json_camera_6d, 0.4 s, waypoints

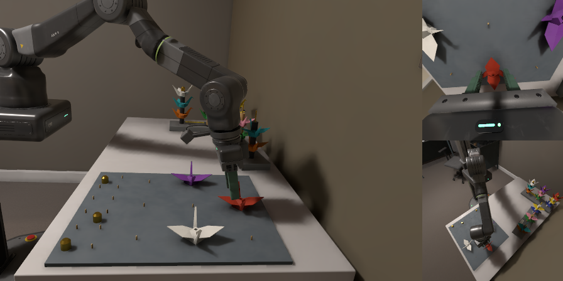R 51 114 709, 13 94 33, -10 -31 94, 48. Base. Camera 381, 7 -95 -31
{"arm": {"position": [0.051, 0.114, 0.709], "rotation": [-0.986, 0.157, -0.051, -0.099, -0.314, 0.944], "gripper": 0.048}, "base": [0.000, 0.000, 0.000]}

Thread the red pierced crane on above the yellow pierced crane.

{"arm": {"position": [0.050, 0.141, 0.718], "rotation": [-0.986, 0.159, -0.051, -0.099, -0.313, 0.945], "gripper": 0.048}, "base": [0.000, 0.000, 0.000]}
